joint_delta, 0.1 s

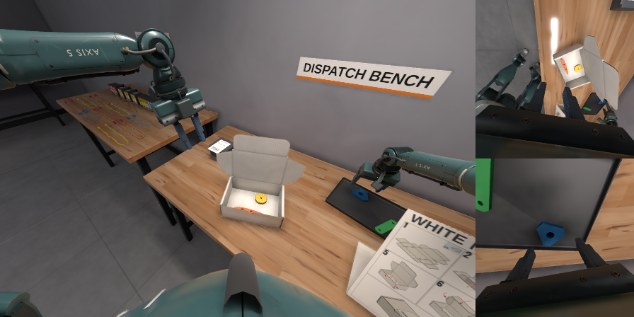R joints 81 51 -114 46 -79 50 -156, 573 -539 856, 23 -13 -96, 46 89 -1, 79. L joints 119 36 -109 91 -56 81 -89, 474 127 1143, -6 -22 -97, 66 -74 13, 33. Torso joints 447. Base. Head 1 40. Camera 114 2 1385, 76 2 -64, 2 -100 0

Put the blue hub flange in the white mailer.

R480478512445518501468500 L500500500501500500500500 B500500500 E500500
